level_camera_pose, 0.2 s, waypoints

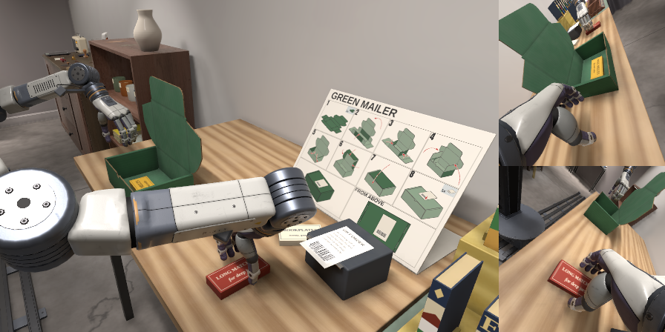R -22 458 503, 0 100 0, -61 -1 79, 68, tips 15 5 125, 21 89 126, 4 87 125, -13 88 122, -26 86 110. L -419 404 1008, 6 100 -4, -86 7 50, 70, tips 15 -4 125, 21 -89 126, 4 -90 125, -13 -90 122, -27 -89 109. Base. Camera 1293, 0 44 90, 100 0 0
R494614376500600500439499579068t500500500i500500500m500500500r500500500l500500500 L395601502506600496414507550070t500500500i500500500m500500500r500500500l500500500 B500500500

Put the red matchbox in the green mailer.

R494618376500600500440500580063t500502500i500497500m500499500r500498500l499503499 Ll499497499
